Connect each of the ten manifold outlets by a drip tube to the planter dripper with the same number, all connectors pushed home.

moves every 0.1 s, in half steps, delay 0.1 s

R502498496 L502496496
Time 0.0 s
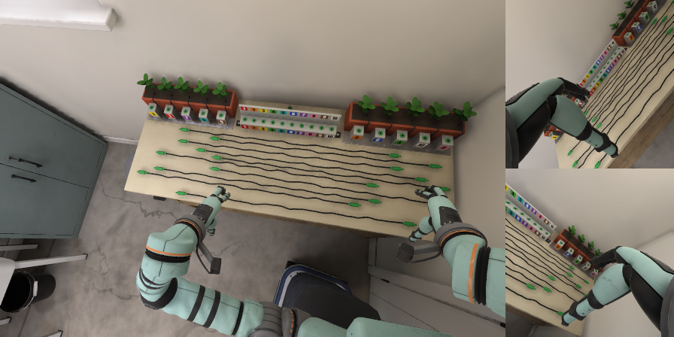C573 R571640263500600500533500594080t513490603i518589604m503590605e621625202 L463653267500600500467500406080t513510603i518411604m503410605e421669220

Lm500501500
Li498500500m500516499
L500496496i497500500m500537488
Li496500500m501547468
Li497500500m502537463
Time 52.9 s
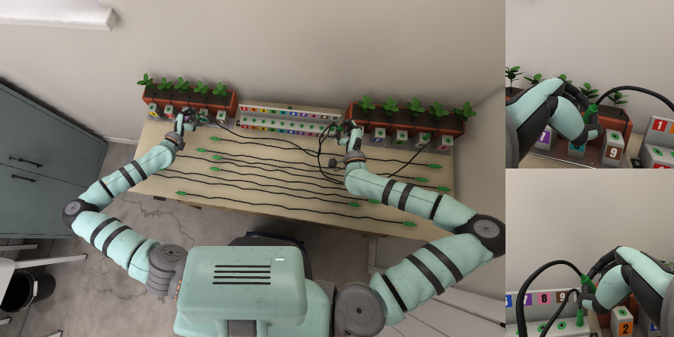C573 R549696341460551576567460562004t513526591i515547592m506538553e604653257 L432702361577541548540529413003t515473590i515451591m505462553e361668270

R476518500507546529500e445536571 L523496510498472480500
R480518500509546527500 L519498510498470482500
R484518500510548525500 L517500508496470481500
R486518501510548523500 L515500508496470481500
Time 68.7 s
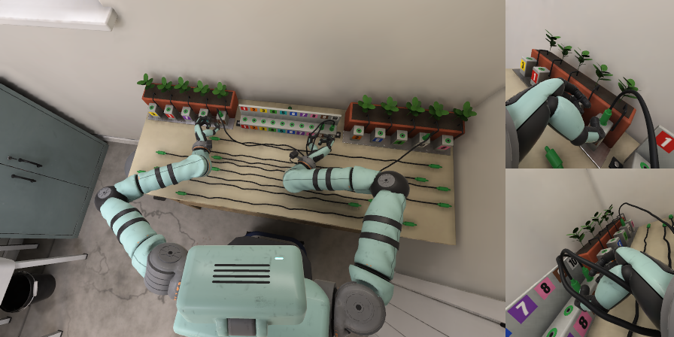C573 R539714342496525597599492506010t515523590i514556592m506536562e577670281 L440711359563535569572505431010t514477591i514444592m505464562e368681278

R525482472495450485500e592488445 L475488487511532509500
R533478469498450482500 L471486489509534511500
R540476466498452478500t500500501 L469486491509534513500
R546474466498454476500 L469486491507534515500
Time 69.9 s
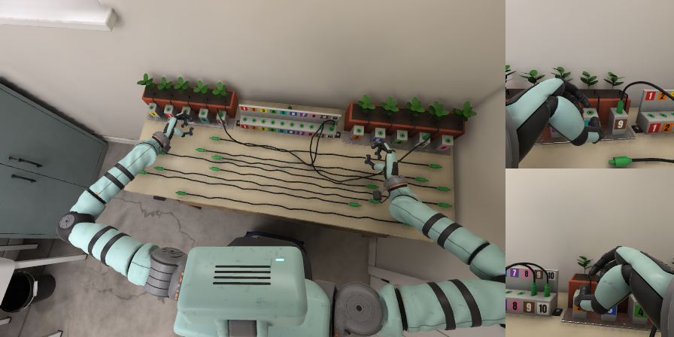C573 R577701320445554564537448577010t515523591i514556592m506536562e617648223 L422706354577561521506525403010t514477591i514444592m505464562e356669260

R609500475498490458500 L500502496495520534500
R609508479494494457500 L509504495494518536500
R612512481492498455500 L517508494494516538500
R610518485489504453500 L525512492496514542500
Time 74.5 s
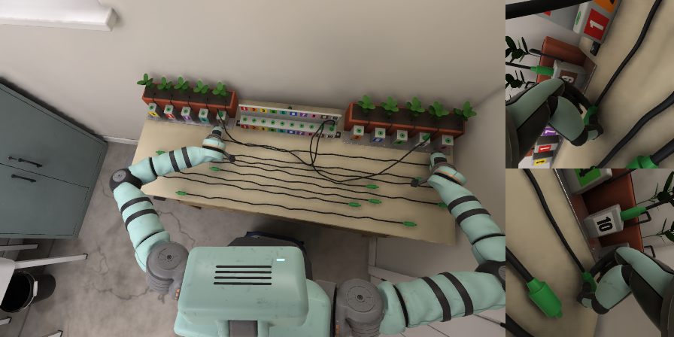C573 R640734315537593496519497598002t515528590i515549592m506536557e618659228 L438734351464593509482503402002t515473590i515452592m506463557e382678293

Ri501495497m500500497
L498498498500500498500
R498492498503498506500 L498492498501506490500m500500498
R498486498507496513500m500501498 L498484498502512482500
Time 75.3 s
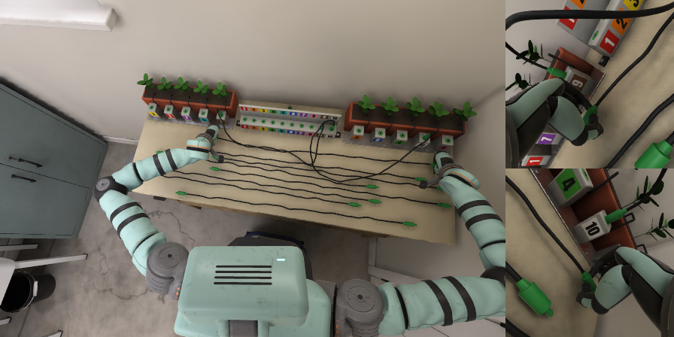C573 R639730316520598508515489598003t515528590i515549591m506537553e618656224 L438727351493599516466512407002t515472590i515452592m506463553e371672283

R493470507523498528500 L504448500503526452500
R493470509524500526500 L508444501501524450500
R491470511526502525500 L514440501499522450500
R489470511526504525500 L518440500499520452500
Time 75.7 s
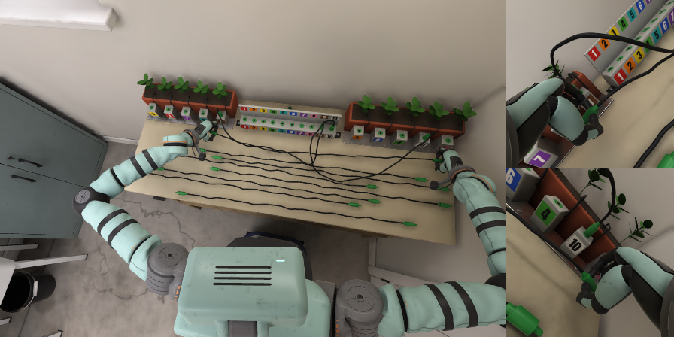C573 R637723319500597526519475595003t515528590i515549591m506537553e618656220 L442716351531594514457527414002t515472590i515452592m506462553e365665276

R491472507522504520500t501505498i501494497 L520448502500514460500
R491478505521504516500t501507497i501493496 L520456502499508466500
R491478509521506516500t501505498i501495497m500501500 L528456501497508468500
R491474509524508516500i501494497 L538454502498508464500
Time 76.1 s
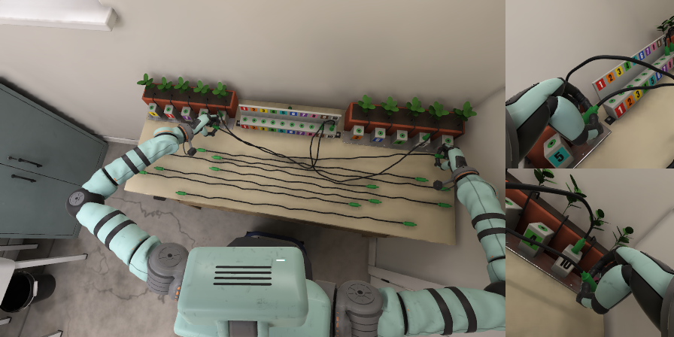C573 R635718321488590541527463589003t515528590i515549591m506537553e619660216 L448705351556582509459538417002t515472590i515452592m506462553e364664276

R491470511530512521500i501495498 L552448499496506457500
R493466509536516524500t500506497i501494497 L566446499493504453500
R497464508540520526500t501508497i502492496 L585450498491500451500t501486493i503514492
R504464504542522526500t501509496i502491495 L599458498489494453500
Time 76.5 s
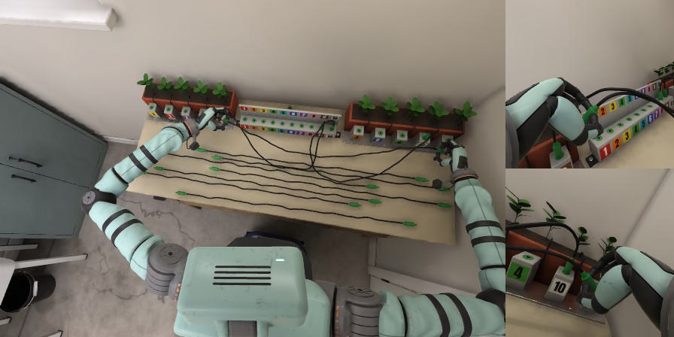C573 R634711325480574564544448574003t515528590i515549591m506538553e619672210 L463694352581559504471546416002t515472590i515452592m506462553e368676280

R508468501542524526500t501510495i502490494 L607470497488488457500e550476561
R512472499539524528500t501511494i501489493 L609482495488484459500e564468569
R514474497537526528500t502512494e481576490 L609496497483476464500e578486568
R515476493535528530500t502512495i500487493e480564496 L607506497483472468500e590512565
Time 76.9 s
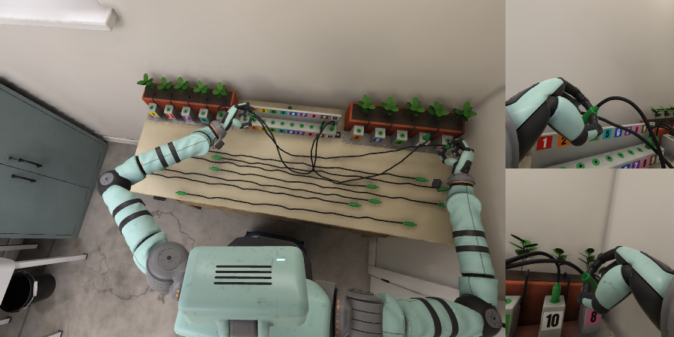C573 R637705325481552583564442551002t514529589i520548591m506538553e617685206 L485689352594534508492543410002t514472590i515452592m506462553e377672290

R515480491533528531500t503512495e482554500 L603520496481466472500
R517484492529530533500e483542506 L599526494480460474500
R517488492523532532500t505510496i500489493e487530511 L591532495480456478500
R517494492519532534500t505509497i501490494 L581536496478454482500
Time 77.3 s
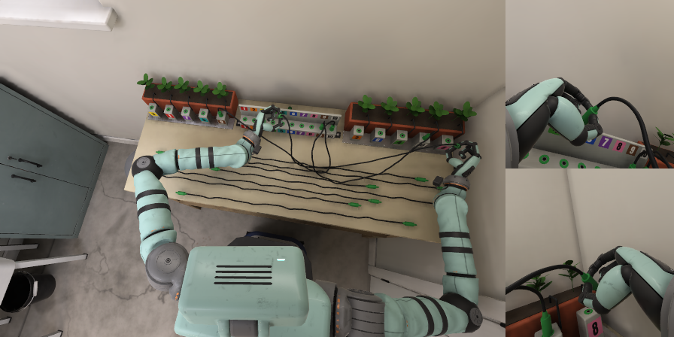C573 R642701324494526596587455518002t513529589i516549592m506538553e613697205 L510695352593516533529526408002t514472590i515452592m506462553e405681304

R515498493515534534500t504505499i501494497 L567536497477452486500
R510500497509534535500 L555532497479450490500
R508502499505532535500i499494496 L542530498479448492500e621522496
R506504501503532532500t502507497i500492496e492516535 L534526499480448494500
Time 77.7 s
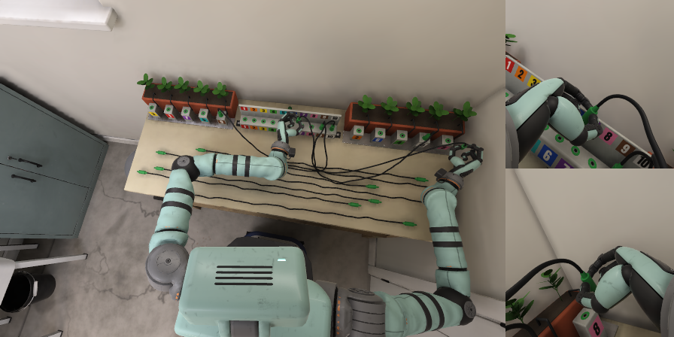C573 R646702323513520597598480491003t516527591i516549592m506538553e613699209 L522703353577517562562507422002t514472590i515452592m506462553e431689305

R502506502499532530500t502509496i501491495 L524520500482454498500
R498506504497528528500t501511495i501490494 L514514501484460498500
R498502504498520520500t501512494i501489493 L506508501488470499500
R498500502499514514500t501508497i501493496 L502504500492478499500
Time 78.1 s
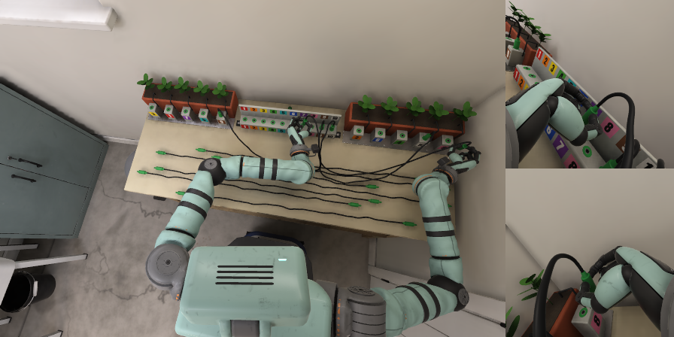C573 R647704324528524593596499472003t516528590i517549592m506538553e611701217 L526707354556524580582498443002t514472590i515452592m506462553e449689302

Rt501506498i499494496
Ri496494496
hold
Ri501494497
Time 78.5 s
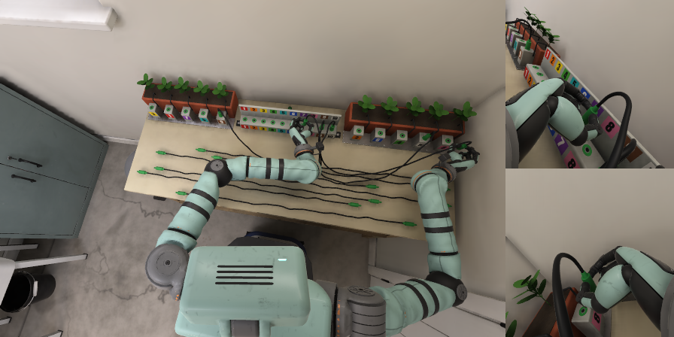C573 R647705324530526592595502469003t516528591i516549592m506538553e611701218 L526708354552525582585497447002t514472590i515452592m506462553e452689302

hold
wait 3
L496496500
hold
hold
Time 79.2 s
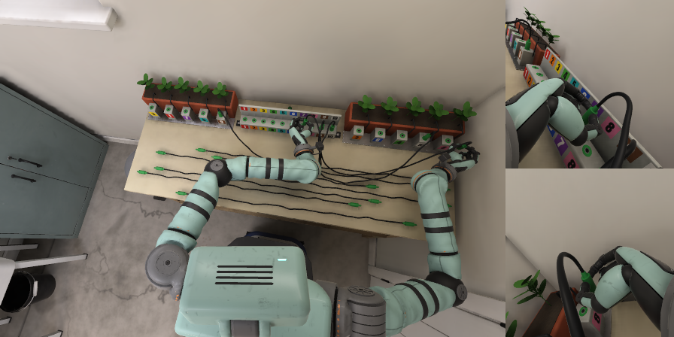C573 R647705324530526592595502469003t516528591i516549592m506538553e611701218 L526708355552525582585497447002t514472590i515452592m506462553e452689302

hold
R496502518494500501500 L510504499504496496500
R496508536490500501500 L524510500509494493500
R498514540490500501500 L528516503511494493500
R496516538490500501500 L524518502509494493500
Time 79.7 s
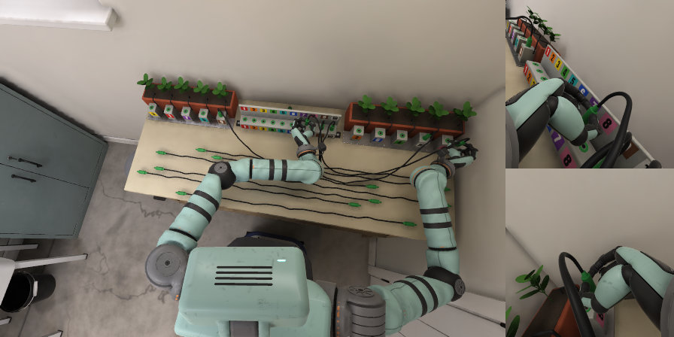C573 R647707329530530591595501469003t516528591i516549592m506538553e610702225 L530710355550520584586497450002t514472590i515452592m506462553e458691298

R497514526492500501500i500493496 L516516500507496493500
R497510514496500500500 L508512497
R496504504498500500500i501494497 L502506496502500498500
hold
